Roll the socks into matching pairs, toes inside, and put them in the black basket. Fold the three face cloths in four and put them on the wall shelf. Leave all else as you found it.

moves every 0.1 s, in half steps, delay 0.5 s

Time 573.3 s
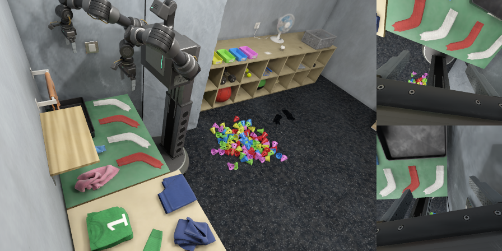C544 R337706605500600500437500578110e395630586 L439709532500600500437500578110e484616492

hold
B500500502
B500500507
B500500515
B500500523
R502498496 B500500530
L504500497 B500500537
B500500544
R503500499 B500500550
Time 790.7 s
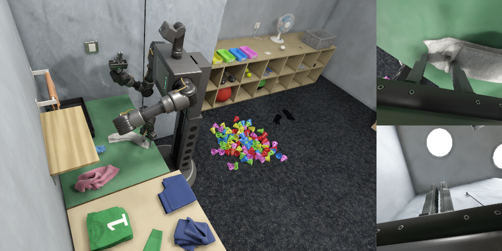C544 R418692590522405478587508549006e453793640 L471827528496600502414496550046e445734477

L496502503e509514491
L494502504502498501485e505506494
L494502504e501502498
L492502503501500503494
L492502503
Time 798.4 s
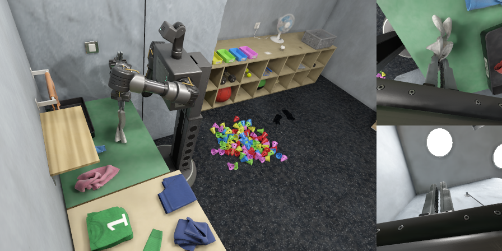C544 R418692590522405478587508549006e453793640 L428762539500600500401500511007e442668484

R501454498e500456500 L500454500e500454500
R500456500e500456500 L500454500e501456498
R500460500e502456501 L500458500e500458500
R500458500e502456501 L500458500e500458500
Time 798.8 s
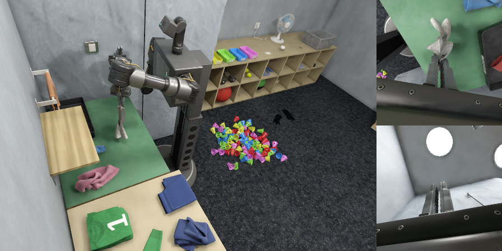C544 R418683591522405478587508549006e452786640 L428753539500600500401500511007e442661484

R500458500e502456501 L500458500e500458500
R500456500e500456500 L500458500e500458500
R500456500e500456500 L500456500e500456500
R500458500e500456500 L502458501e500458500
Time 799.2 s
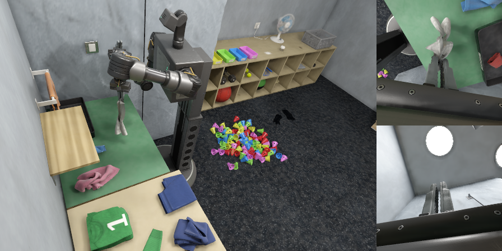C544 R418673590522405478587508549006e452777640 L428743539500600500401500511007e443651484

R500456500e500456500 L502456501e500456500
R500458500e502456501 L501458498e500456500
R500464500e505456504 L500464500e498460499
R501478498e508466506 L500476500e496474500
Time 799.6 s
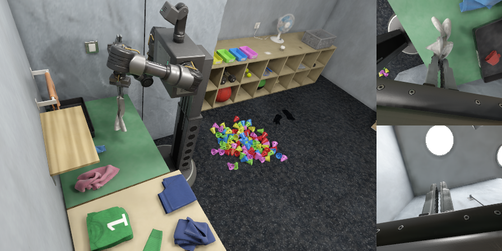C544 R418665590522405478587508549006e452768640 L428735539500600500401500511007e442642484

Le496490503
hold
R500498500
hold
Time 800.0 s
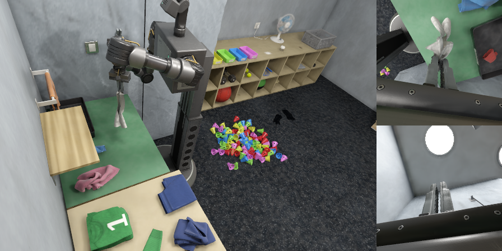C544 R418656590522405478587508549006e452760640 L428726539500600500401500511007e442634484

hold
hold
hold
B500500502
